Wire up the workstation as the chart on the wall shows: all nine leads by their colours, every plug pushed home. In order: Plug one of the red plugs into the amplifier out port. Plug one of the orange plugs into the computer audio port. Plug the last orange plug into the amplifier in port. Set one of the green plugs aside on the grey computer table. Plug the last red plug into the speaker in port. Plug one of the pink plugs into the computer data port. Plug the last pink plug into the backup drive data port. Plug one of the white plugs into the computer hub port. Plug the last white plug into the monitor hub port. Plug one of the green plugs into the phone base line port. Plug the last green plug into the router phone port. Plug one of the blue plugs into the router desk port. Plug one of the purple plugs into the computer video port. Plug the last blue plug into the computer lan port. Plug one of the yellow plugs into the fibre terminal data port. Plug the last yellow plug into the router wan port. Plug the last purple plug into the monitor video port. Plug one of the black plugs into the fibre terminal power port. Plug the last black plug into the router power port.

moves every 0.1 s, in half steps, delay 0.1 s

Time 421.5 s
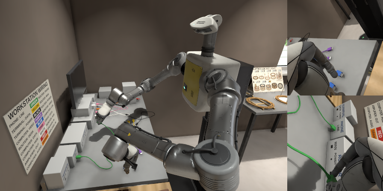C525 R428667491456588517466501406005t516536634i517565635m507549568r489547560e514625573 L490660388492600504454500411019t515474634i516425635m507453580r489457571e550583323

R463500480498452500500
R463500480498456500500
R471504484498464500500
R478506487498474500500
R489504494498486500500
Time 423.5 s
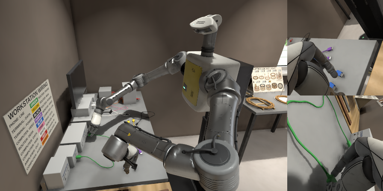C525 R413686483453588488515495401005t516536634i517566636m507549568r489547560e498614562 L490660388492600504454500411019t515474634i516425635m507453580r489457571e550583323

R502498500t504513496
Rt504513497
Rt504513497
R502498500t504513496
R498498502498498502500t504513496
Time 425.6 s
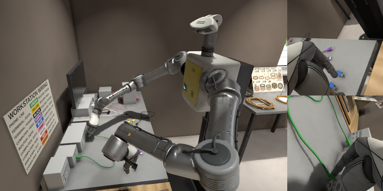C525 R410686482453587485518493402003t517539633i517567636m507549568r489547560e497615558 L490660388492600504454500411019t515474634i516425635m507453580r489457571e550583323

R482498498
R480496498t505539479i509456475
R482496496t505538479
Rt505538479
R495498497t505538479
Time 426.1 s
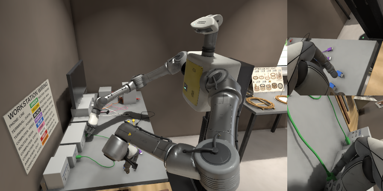C525 R408686482453587485518493402003t517539633i517567636m507549568r489547560e496614556 L490660389492600504454500411019t515474634i516425635m507453580r489457571e550583323

R502498498t505538479
R504498499t505539479
R506498499t505539479
Rt505539479
Rt505539479
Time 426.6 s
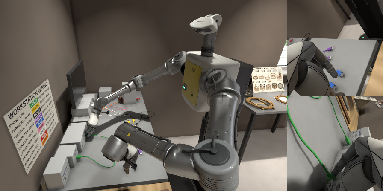C525 R408686482452587485518493402003t517539633i517567636m507549568r489547560e496614557 L490660388492600504454500411019t515474634i516425635m507453580r489457571e550583323

Rt505539479
Rt505539479
Rt503530486i506465484
Rt501511496i502487496
Rt500499500i500501500
hold
Ri500501500
Rt500501500i500501500
Rt500499499i500503499
Rt499494499i499506499m500499503r500499503
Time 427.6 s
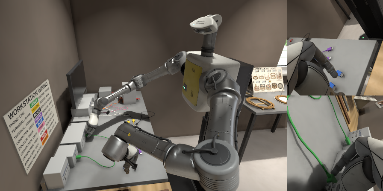C525 R408686482452587485518493402008t516535634i517569636m507549568r489547560e496615557 L490660388492600504454500411019t515474634i516425635m507453580r489457571e550583323

Rt498490500i499507500m500499504r500499506
Ri500504501m500500506r500499506
Rt499496501i500501500m499500507r500499506
Rm499500506r500498505
R504494501m500500502
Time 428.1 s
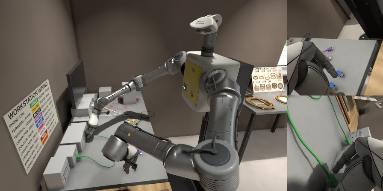C525 R409686482452587485518493402020t514525634i517576636m507548575r489545567e496615557 L490660388492600504454500411019t515474634i516425635m507453580r489457571e550583323

R508484502m500500502
R516470501500498500500m500500502r500500501e496482520
R530452494500492500500
R542442482502484500500m500500502
R562458458502472502500m500499501
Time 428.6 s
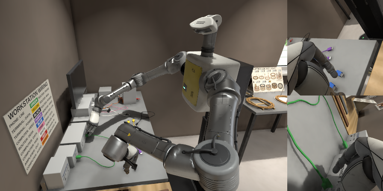C525 R412680482452587484520494402020t514526634i516576635m507548579r489543571e496611563 L490660388492600504454500411019t515474634i516425635m507453580r489457571e550583323

R579482434500460502500
R585496425500452502500
R583496425502448502500
R580498429502446500500
R578498430500446500500
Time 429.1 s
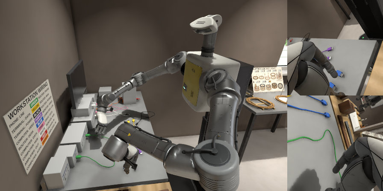C525 R434674463460586467558497419019t514526634i516576635m507547580r489544571e495611559 L490660388492600504454500411019t515474634i516425635m507453580r489457571e550583323

R575498432500446502500e479500441
R575496434500446502500e479498434
R575498432500446502500e480500429
R576498430498446502500
R578498428498446502500
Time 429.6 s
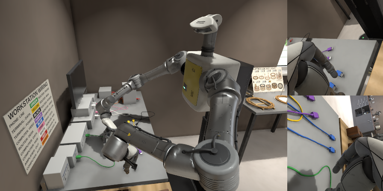C525 R453675446476585453588498453019t514526634i516576635m507547580r489544571e491611547 L490660388492600504454500411019t515474634i516425635m507453580r489457571e550583323

R581498425500448502500
R576500430500456502500
R566502438500464500500
R555510452500474500500
R539516467500482500500e504502450
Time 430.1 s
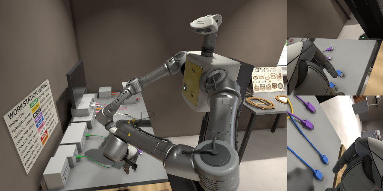C525 R475675424499584446600499497019t514526634i516576635m507547580r489544571e489613523 L490660388492600504454500411019t515474634i516425635m507453580r489457571e550583323

R519510486e500498469
R507502497
R502498502500500502500
hold
hold
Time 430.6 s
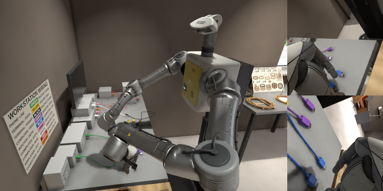C525 R479678421502584446600500503019t514526634i516576635m507547580r489544571e489613520 L490660388492600504454500411019t515474634i516425635m507453580r489457571e550583323

R502526502498496500500
R502550502498494500500
R504552503500496500500
R502542502
R504532503
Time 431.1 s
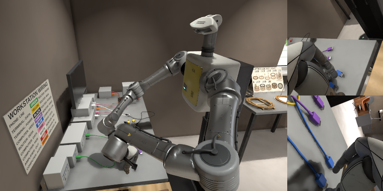C525 R479686421504584445600500506019t514526634i516576635m507547580r489544571e492616516 L490660388492600504454500411019t515474634i517425635m507453580r489457571e550583323

R504522503
R502510502
hold
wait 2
Rt501503500i500497500
Rt501505500i500495500
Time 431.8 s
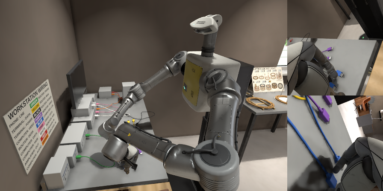C525 R479691421504584445600500506019t514526634i516576635m507547580r489544571e494618514 L490660388492600504454500411019t515474634i516425635m507453580r489457571e550583323

hold
Rt501504500i501494500
Rt501504500i501494500
Ri501494500
Rt501503500i501493499
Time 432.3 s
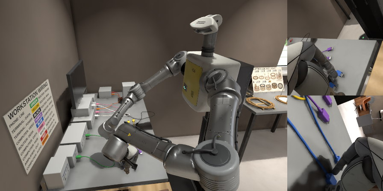C525 R479691421504584445600500506009t516533634i516571636m507547580r489544571e494618514 L490660388492600504454500411019t515474634i516425635m507453580r489457571e550583323

Rt501503500i501492499
Rt501503500
Rt500500499i500498499
Rt501509497i502489496m500500499r500500498
Rt502519494i504480493m500500497r500500497
Rt502525491i504476490r500500497
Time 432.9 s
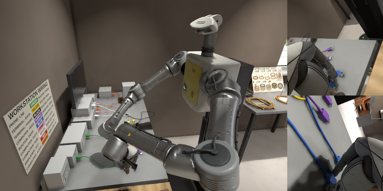C525 R479691421504584445600500506006t516535634i517567635m507547580r489544571e494618514 L490660388492600504454500411019t515474634i516425635m507453580r489457571e550583323

Rt502523491m500500497r500500497
Rt502520493i504479492m500500497r500500497
Rt502522492i504477491m500500497r500500497
Rt502523491m500500497r500501497
Rt502523491i504476491m500500497r500501497
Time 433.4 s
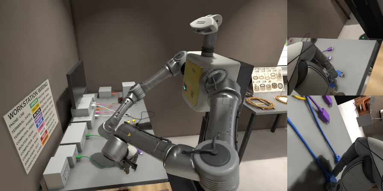C525 R479691421503584445600500506004t516537634i517566635m507547574r489544565e494618514 L490660388492600504454500411019t515474634i516425635m507453580r489457571e550583323

Rt502523491m500500497r500501497
R502490502t502523491m500500497r500501497
R502476502t502523491m500500497
R496452507500504500500t501516495i503483494m500501497r500501498e483478521
R487424522500512500500t500509497i502490496r500501499e475470550
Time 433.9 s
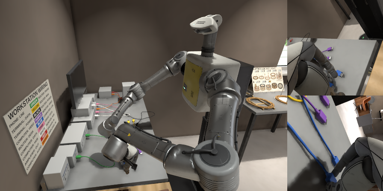C525 R479688421503584446600500506004t516537634i517566635m507547569r489545561e493618515 L490660388492600504454500411019t515474634i516425635m507453580r489457571e550583323

R471414541500524500500t500511497i502488496e478470577
R457418559498534498500t501514496i503486495m500501499e485472593
R444436572498542498500t501517494i503483494e494478599
R436458583498548500500t502519493i503481493e506486601
R431478588498552500500t502521492i503478492e515492597
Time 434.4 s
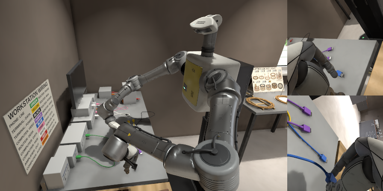C525 R465668438484584448596500472005t516537634i518566635m507549567r489546560e489609543 L490660388492600504454500411019t515474634i516425635m507453580r489457571e550583323

R429488588498552500500t502523491i504476490
R433496586498552500500t502523491
R434498584500554500500t502523491
R434500584500554500500t502522492
R432498584500554502500t503522491i496476489
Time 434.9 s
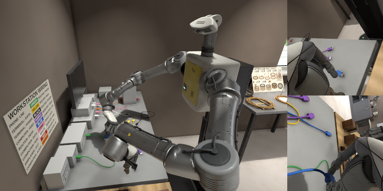C525 R444667461462584462570499429004t516537633i525565635m507549567r489546560e496608565 L490660388492600504454500411019t515474634i516425635m507453580r489457571e550583323

R429498586500552502500e523492550
R429500586500552500500e520492541
R427500587500550502500t504524491i504477491e518496532
R425502589500546502500
R430510582500540502500
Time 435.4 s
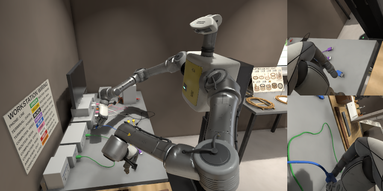C525 R426667483450584481534499406005t516536633i517565635m507549567r489546560e500606575 L490660388492600504454500411019t515474634i516425635m507453580r489457571e550583323

R443522568500532502500
R460534547502520502500
R478540520502510502500
R489546502
R495552497
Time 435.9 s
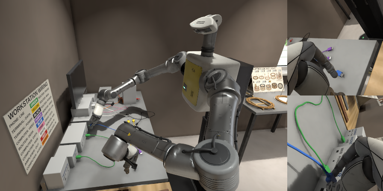C525 R413675496447584492514499401005t516537633i517566635m507549567r489546560e503609576 L490660388492600504454500411019t515474634i516425635m507453580r489457571e550583323

R495548497t504521493i504479492
R496538499t504523491i504477490
R496526501t504523491
R496514499t503516494i503483494
R498504500t503510497i502490497
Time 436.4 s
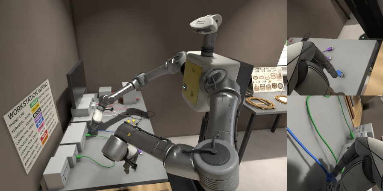C525 R411686496446584492514500401005t516537634i517566635m507549567r489546560e502614570 L490660388492600504454500411019t515474634i516425635m507453580r489457571e550583323

R502500500t503510497
Rt503510497i501490497
Rt503510497
R502498500
hold
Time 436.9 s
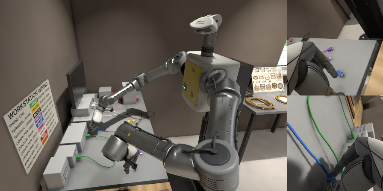C525 R411686496446584492514500401005t516536633i517566635m507549567r489546560e502614569 L490660388492600504454500411019t515474634i516425635m507453580r489457571e550583323

R500498500498500500500
R498496502494500499500
R497494504492500500500
R498496502
R496498501
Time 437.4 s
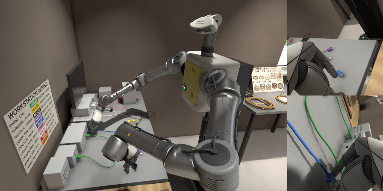C525 R410686496446584489514496401005t516536633i517566635m507549567r489546560e502615569 L490660388492600504454500411019t515474634i516425635m507453580r489457571e550583323

R494498499
R494498499
R494498501
R496498501
Rt503513497i502487496
